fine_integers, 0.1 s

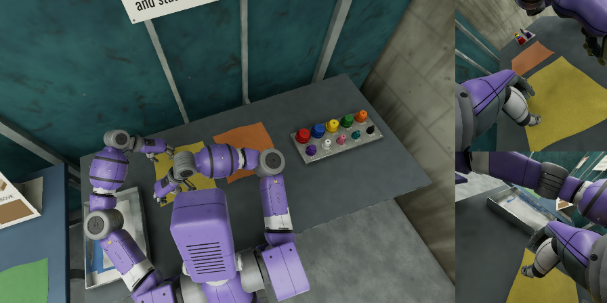R 447 110 90, -1 0 -100, 0 100 0, 45, tips 14 17 124, 24 77 125, 6 77 125, -10 40 66. L 627 111 90, 0 0 -100, 0 100 0, 45, tips 15 -16 125, 24 -76 125, 6 -77 125, -10 -40 66. Base. Camera 91 -78 989, 46 -8 -88, -30 -95 -8
44699,10987,8975,-60,-31346,6,4460,1445,1708,12447,2396,7665,12508,629,7670,12501,-992,4027,6616,62658,11113,8959,-74,-31387,-54,4519,1487,-1648,12468,2385,-7642,12528,622,-7692,12525,-997,-4017,6568,0,0,0

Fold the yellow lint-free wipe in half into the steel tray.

46031,9177,7875,-59,-31341,13,4477,1456,1684,12448,2393,7672,12505,626,7677,12497,-994,4008,6600,63843,9470,7859,-81,-31394,-54,4478,1505,-1714,12383,2381,-7648,12525,617,-7732,12522,-996,-4002,6582,-9,20,1
